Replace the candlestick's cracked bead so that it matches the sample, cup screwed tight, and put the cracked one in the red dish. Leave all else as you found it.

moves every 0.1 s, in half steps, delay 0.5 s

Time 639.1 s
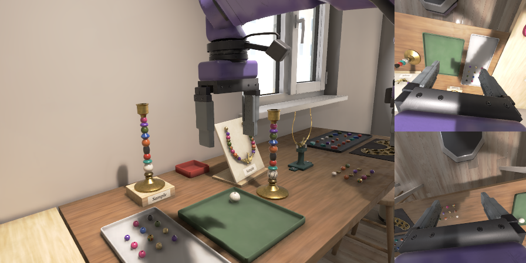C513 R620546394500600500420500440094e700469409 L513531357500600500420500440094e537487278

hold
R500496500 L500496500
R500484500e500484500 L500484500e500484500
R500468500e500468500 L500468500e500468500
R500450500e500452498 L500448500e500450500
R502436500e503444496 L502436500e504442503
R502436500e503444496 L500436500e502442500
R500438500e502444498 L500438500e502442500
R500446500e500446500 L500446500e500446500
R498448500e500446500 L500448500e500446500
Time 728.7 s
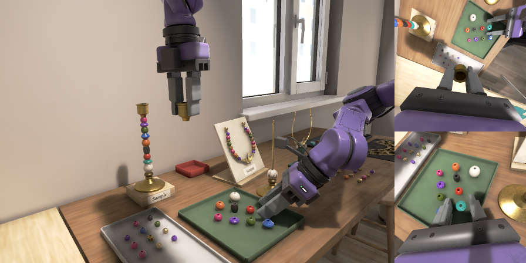C513 R534581385433571522531500595041e623528437 L493521376500600500582500442030e537442308

R598490565502534500500e562520534
R592498581500538500500e568516537
R564500593502536500500e562506534
R525502600500530500500e548492531
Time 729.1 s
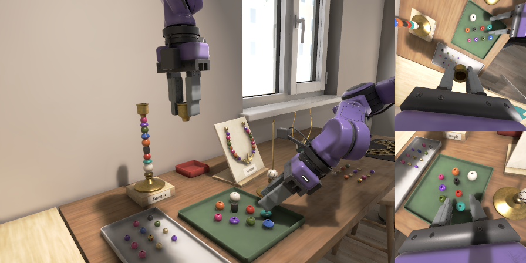C513 R536575386434571523533500594041e623526440 L493521376500600500582500442030e537442309

R488502591502520500500e527484522
R462502574e506480513
R455500553e495484505
R459498537500502500500
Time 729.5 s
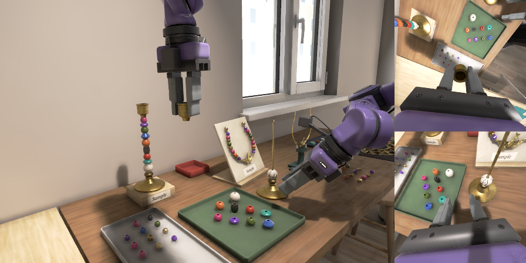C513 R552571395439571535549500587041e633529445 L493521376500600500582500442030e537442309

R471498524
hold
hold
hold
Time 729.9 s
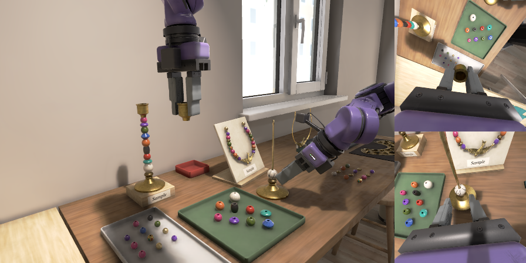C513 R553572410444571543561500579041e639527449 L493521376500600500582500442030e537442308

hold
R500500500500500500481
hold
hold
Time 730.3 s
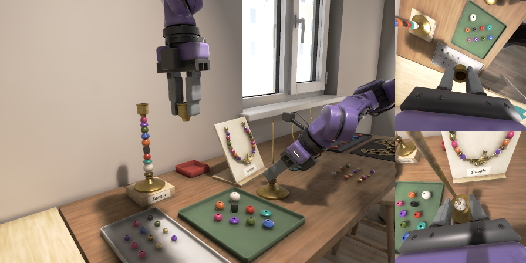C513 R547572416444571544562500579041e638525450 L493521376500600500582500442030e537442309

hold
R500484500
R500456498e496488503
R498418498e491474507
R500386498e491464511
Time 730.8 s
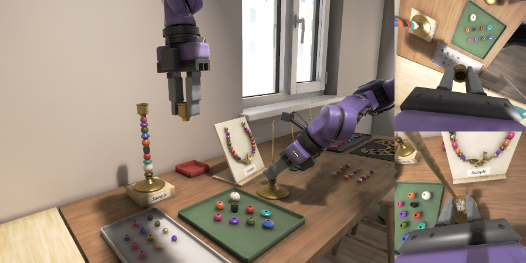C513 R547572416444571544562500579026e638525450 L493521376500600500582500442030e537442309

R500366500e485452510
R500356500e481442510
R500352500e477436507
R500352500e473430503
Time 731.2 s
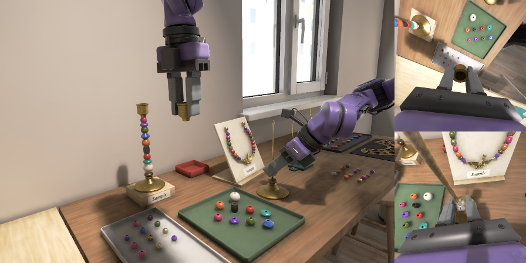C513 R547568416444571544562500579026e638524450 L493521376500600500582500442030e537442309

R490370481500496500500e465438493
R474406448500490500500e447448477
R457452414500484500500e429468458
R446492392500482500500e421490443
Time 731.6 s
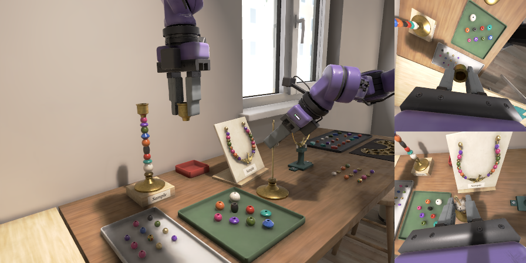C513 R547543416444571543562500579026e635514452 L493521376500600500582500442030e537442309

R442528386500482500500e425514438
R446556388500480500500e436528437
R451580397500480502500e449546439
R456596405500480502500e461550444
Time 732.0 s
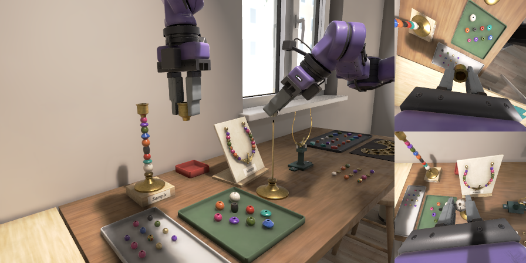C513 R544526409443571541558500581026e627505450 L493521376500600500582500442030e537442309

R459604412500482502500e469550447
R461608414500482502500e472546448
R461608416500482502500e475544446
R461610416498480500500e475540442
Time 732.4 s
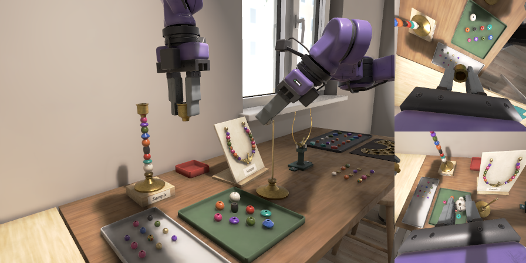C513 R534532391439571535549499587026e615508439 L493521376500600500582500442030e537443308

R464614423498482500500e479538443
R470620434500484500500e487540448
R480620453500488502500e494540457
R489612472e500538468
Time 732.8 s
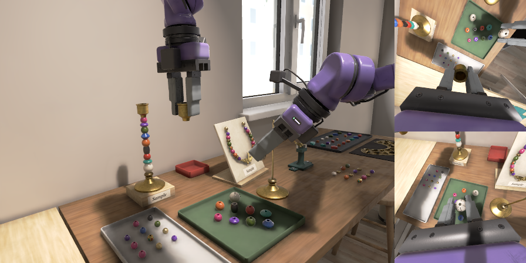C513 R528547378436571530542499591026e611514432 L493521376500600500582500442030e537442309

R495590489e505530480
R501562496
R500534500
R502516500
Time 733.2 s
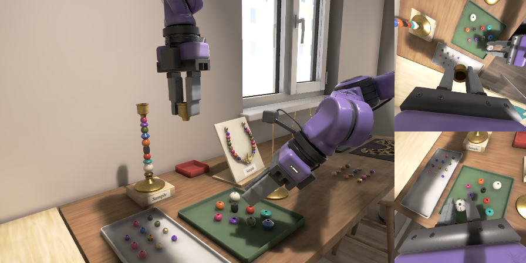C513 R522566366434571524533499594026e607520422 L493521376500600500582500442030e537442309

hold
hold
hold
R500500500500500500514
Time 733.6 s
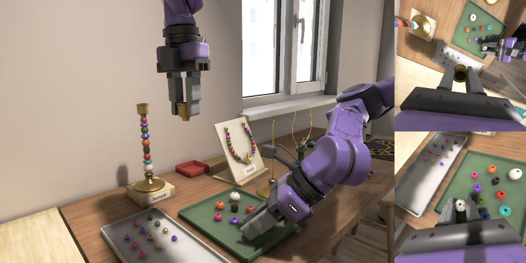C513 R521580364433571522531500595026e607525418 L493521376500600500582500442030e537442309

hold
R500500500
hold
R502496500
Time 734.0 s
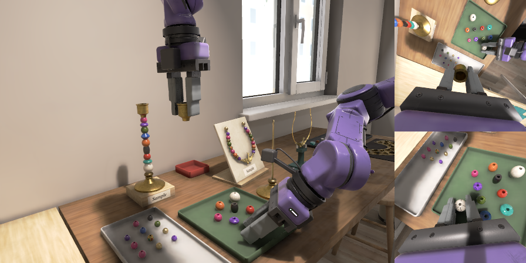C513 R521581363433571522531500595026e607526418 L493521376500600500582500442030e537442309

R502478500
R501456506e498486512
R498440528e504478531
R494438558e514472550
R492456590e526474566
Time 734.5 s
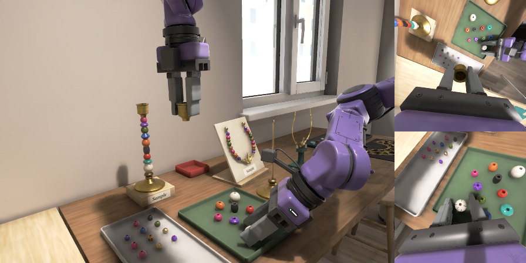C513 R521581363433571522531500595040e607526418 L493521376500600500582500442030e537442309

R492478610e535478571
R490494620e543482572
R492500622e544482566
R491504618e545484560
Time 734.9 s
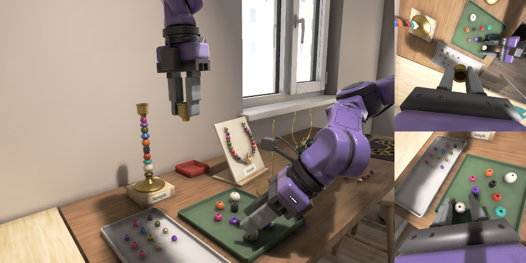C513 R521575366433571522531500595040e607524420 L493521376500600500582500442030e537442309

R494506608e542486552
R495514584e534494537
R497520554e520500519
R499520526e509504507
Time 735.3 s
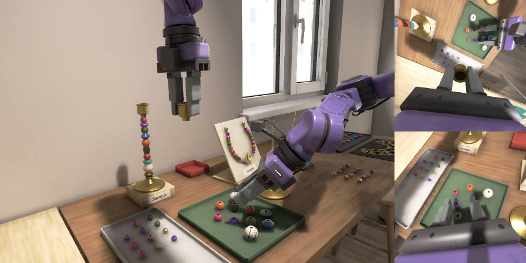C513 R520570383433571522531500595040e612520431 L493521376500600500582500442030e537442308

Re502504500
hold
hold
hold
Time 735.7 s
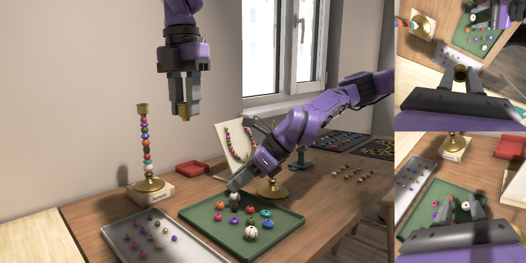C513 R518572400433571522531500595040e619518440 L493521376500600500582500442030e537442308

R500516498
R500532498
R502544498
R502540498e501520492
R502528500e503516494
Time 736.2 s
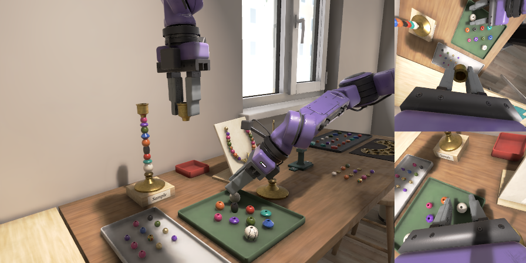C513 R518574402433571522531500595040e620518441 L493521376500600500582500442030e537442309

hold
hold
hold
hold
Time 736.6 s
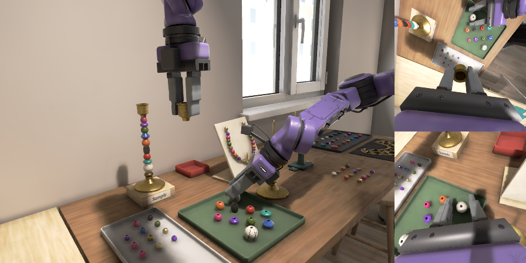C513 R518579402433571522531500595040e620520440 L493521376500600500582500442030e537442309

R500500500500500500482
hold
hold
hold
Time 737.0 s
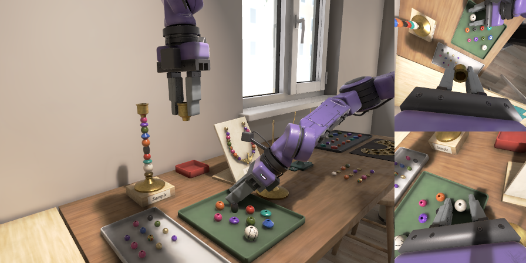C513 R518581402433571522531500595040e620521439 L493521376500600500582500442030e537442309

R500486500
R500464500
R502432500500502500500e500472514
R506402503500504500500e502462518
R511386506500508500500e502458518
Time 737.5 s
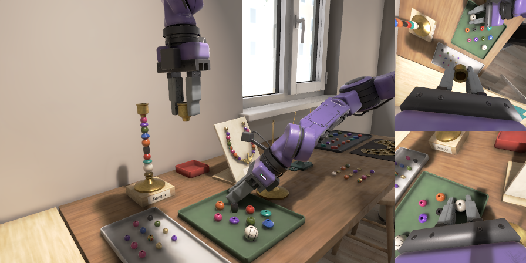C513 R518581402433571522531500595026e620522439 L493521376500600500582500442030e537442309

R515374508500512500500e500446518
R519374511500516500500e500446516
R523374513500520500500e496444512
R526376514500522498500e495444507
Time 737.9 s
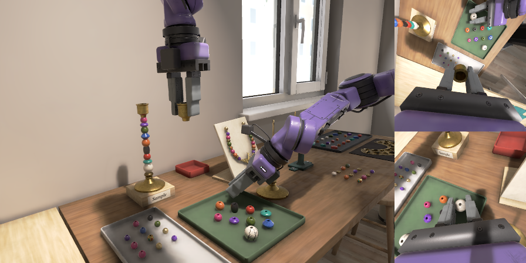C513 R518575402433571522531500595026e620519440 L493521376500600500582500442030e537442309

R530376516500524498500e495444505
R542382520500526498500
R559396528502526500500
R578422536502526500500e531448528
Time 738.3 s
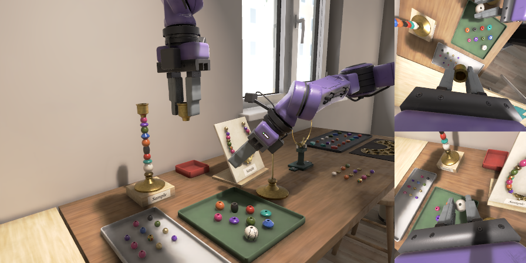C513 R521555404434571526538500593026e621511443 L493521376500600500582500442030e537442309

R589452542500526500500e546464534 Le500498500
R587478542500520498500e550478535
R574496536e550488533
R557508526e545498528
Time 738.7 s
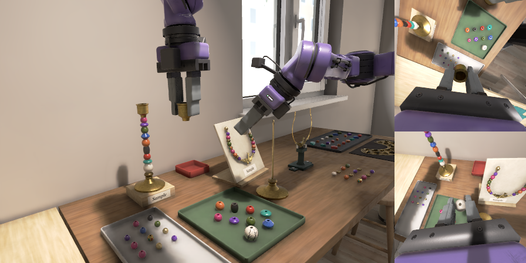C513 R526535406439571535550500587026e620502445 L493521376500600500582500442030e537442309

R538514517e534506521
R525516509500502500500
hold
hold
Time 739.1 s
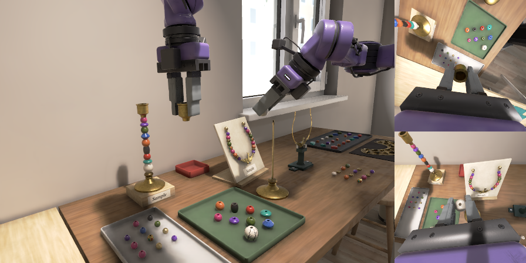C513 R540526413443571542560500580026e627495450 L493521376500600500582500442030e537442309

hold
hold
R500500502
R499500504
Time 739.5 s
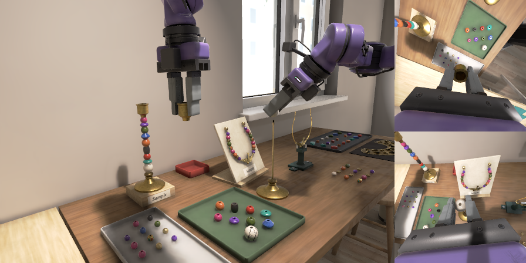C513 R547528415444571543561500579026e633495454 L493521376500600500582500442030e538443308

hold
R499502504
R500508502
R500516500
R502528500
R502542500
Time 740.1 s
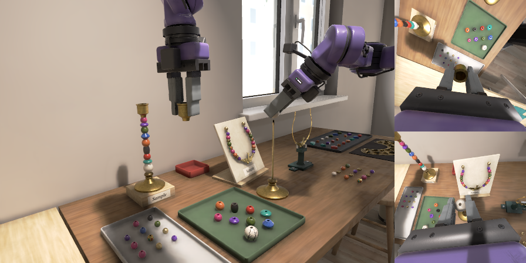C513 R547529416444571544562500579026e634496454 L493521376500600500582500442030e538443308

R502576500e504544501
R500606500e504560499
R500632500e506572497
R500640502e505568493
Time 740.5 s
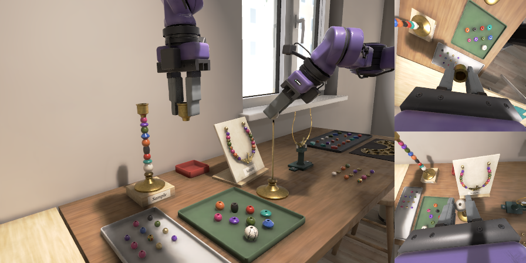C513 R547530416444571544562500579026e634496454 L493521376500600500582500442030e538443308

R502636502e504566488
R502624500e502556488
R502596500e501542490
R502566500e501528492
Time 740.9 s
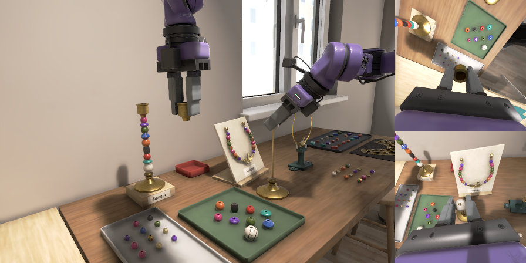C513 R547540416444571544562500579027e634502454 L493521376500600500582500442030e538442308

R502536500
hold
hold
hold
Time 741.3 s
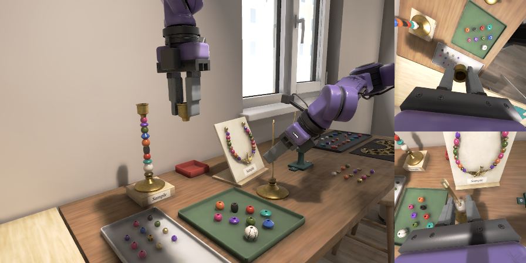C513 R547565416444571544562500579026e634514452 L493521376500600500582500442030e537442308

R502500500500500500513
hold
hold
R500498500
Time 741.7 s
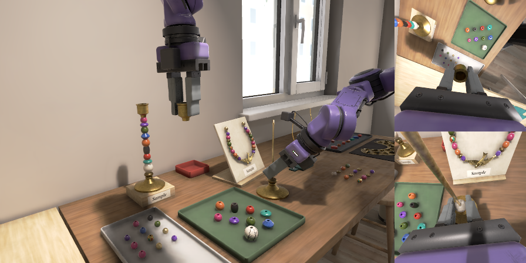C513 R547571416444571544561500579026e635516452 L493521376500600500582500442030e537442309

R500498498
R507498493
R518500484
R536500474
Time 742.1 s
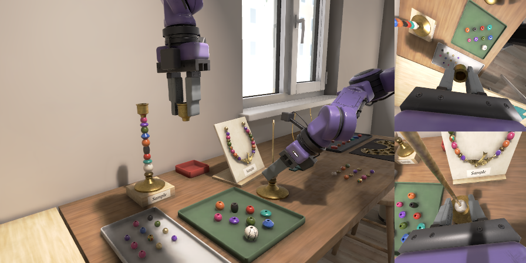C513 R547572416444571544561500579039e635516452 L493521376500600500582500442030e537442309

R545500462e504512499
R546496437500494500500e497520492
R533494416500486500500
R499490403500478500500
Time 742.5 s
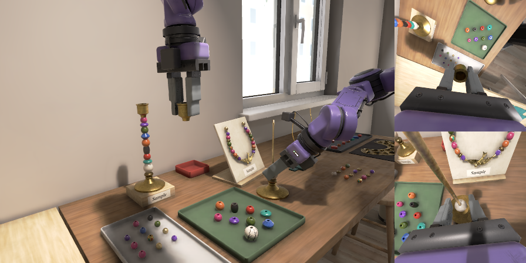C513 R547571416444571544561500579039e635516452 L493521376500600500582500442030e537442309

R462490402500470500500e444502464
R427488412500466498500e438492462
R409490426500464498500e442488462
R405496439500466500500e448488463
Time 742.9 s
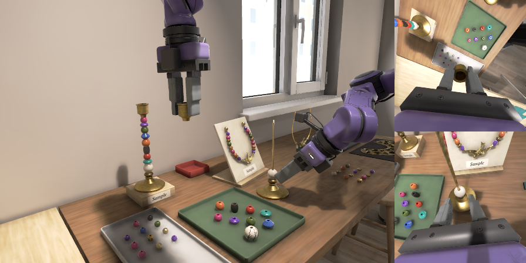C513 R555571406443571542559500581039e634519451 L493521376500600500582500442030e537442309

R414510450500470502500e458490468
R438522466498480502500e473504474
R464530481498488500500
R485524494
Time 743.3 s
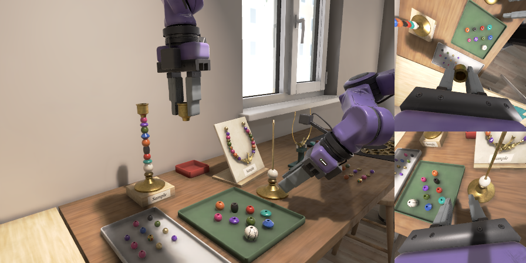C513 R546569391437571532544499590039e625518445 L493521376500600500582500442030e537442309

hold
hold
hold
hold
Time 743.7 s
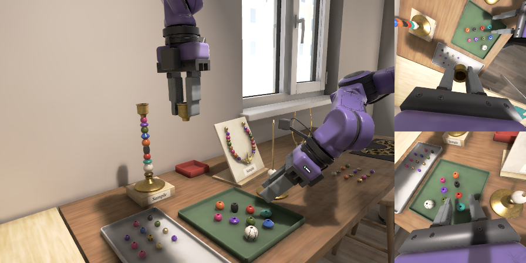C513 R535572385433571523532500595039e619518440 L493521376500600500582500442030e537442309

R502516500
R502534500
R502544500
R500540500e503522492
R500526500e504516497
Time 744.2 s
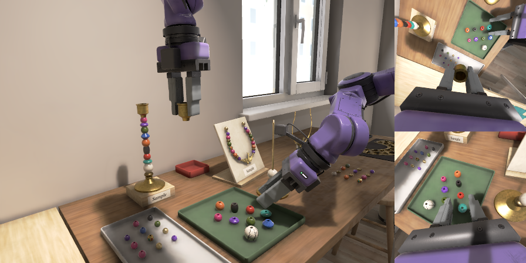C513 R534574384433571522531500595039e619518439 L493521376500600500582500442030e537442309

hold
hold
hold
R500500500500500502481
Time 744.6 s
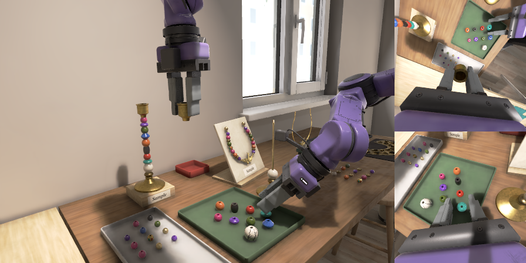C513 R534579384433571522531500595039e619520438 L493521376500600500582500442030e537442309

hold
hold
hold
R502496500
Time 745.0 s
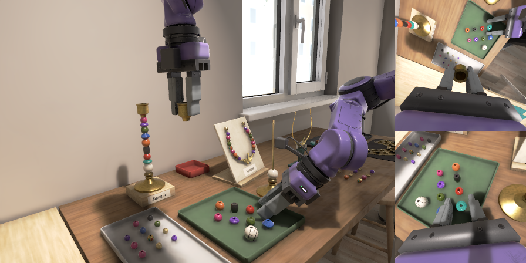C513 R534581384433571522531500595039e619522438 L493521376500600500582500442030e537442309

R500476500
R500448502
R501414504500502500500e496462514
R505392509500506498500e498458516
R506378515500510498500e498458514
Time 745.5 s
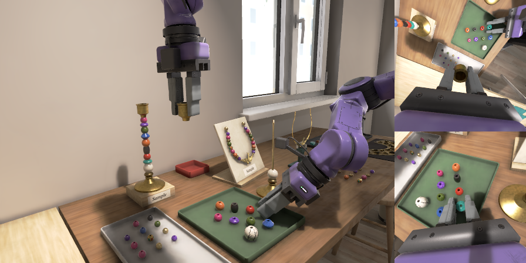C513 R534581384433571522531500595024e619522438 L493521376500600500582500442030e537442309

R509376523502516500500e496448514
R513376528502520500500e496448512
R514376532502522500500e496440512
R514376534500522500500e497442508
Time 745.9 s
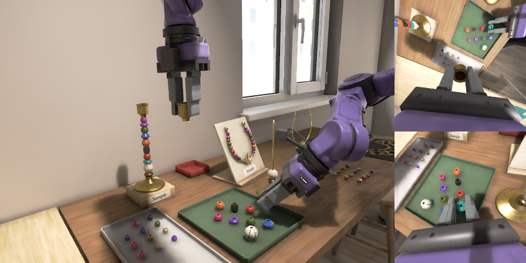C513 R534575385433571522531500595024e619518440 L493521376500600500582500442030e537442309

R517378541500524500500e501432510
R523390555500526500500e514436520
R531406575500526500500e529444526
R537436590500526500500e544464536
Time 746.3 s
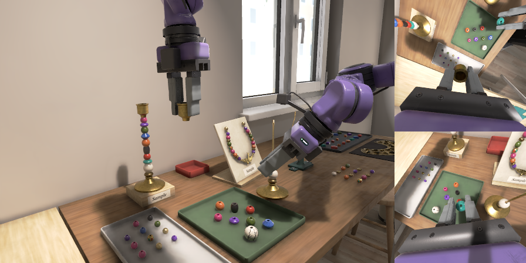C513 R536552388435571528539500592024e619508443 L493521376500600500582500442030e537442309

R540464594500522500500e553478541 Le498492502
R535490585500516498500e552494535
R529504568e550506533
R520510547
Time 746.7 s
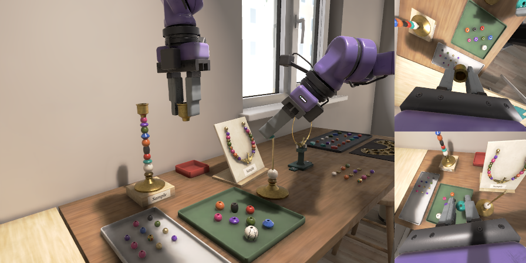C513 R538535394439571535550500587024e619500444 L493521376500600500582500442030e538443308

R512516530
R506512517
R503508506
hold
